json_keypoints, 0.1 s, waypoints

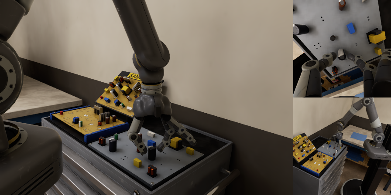R 464 -186 44, 4 -7 -100, 51 -85 8, 32, tips 0 -29 176, 30 122 160, 0 27 178, -30 124 157. Base. Camera -177 -329 378, 93 25 -26, 27 -96 5
{"arm": {"points": [460.0, -177.9, 163.7, 451.1, -163.4, 42.0, 477.9, -208.0, 46.0], "thumb": [0.0, -28.9, 176.1], "index": [30.3, 121.9, 159.6], "middle": [0.0, 26.6, 177.8], "ring": [-30.3, 124.5, 156.9]}, "base": [0.0, 0.0, 0.000]}

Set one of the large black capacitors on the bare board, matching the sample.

{"arm": {"points": [460.6, -178.8, 163.7, 451.8, -164.2, 42.3, 477.3, -207.7, 45.7], "thumb": [0.0, -26.0, 176.0], "index": [30.3, 125.6, 156.0], "middle": [0.0, 24.6, 177.8], "ring": [-30.3, 124.5, 156.8]}, "base": [0.1, 0.0, 0.001]}
